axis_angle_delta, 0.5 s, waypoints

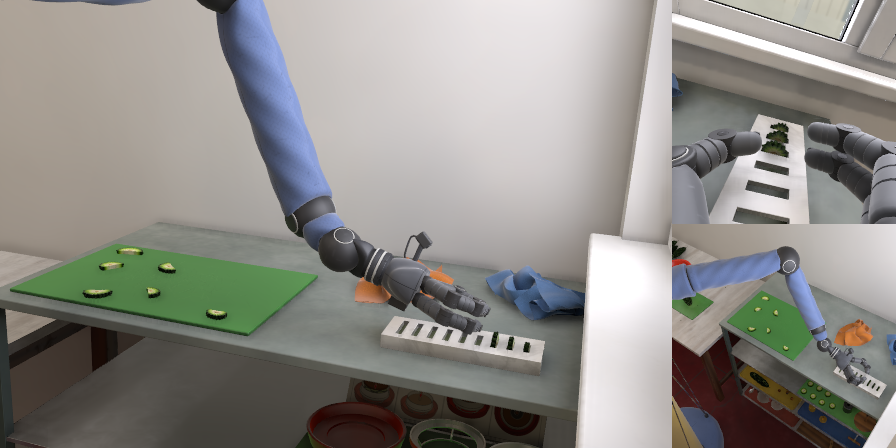R -270 -1121 69, -73 -61 -30, -68 71 19, 45, tips 0 -34 158, 15 33 160, -15 33 160. Base. Camera -1106 -301 515, 82 -51 -26, -52 -85 5

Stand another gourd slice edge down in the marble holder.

position: 6.2 6.6 2.5; rotation: 0.47 -0.87 -0.13 31.0; gripper: 4.6; thumb: 0.0 0.0 0.0; index: 0.0 0.0 0.0; middle: 0.0 0.0 0.0
base: 0.0 0.0 0.0
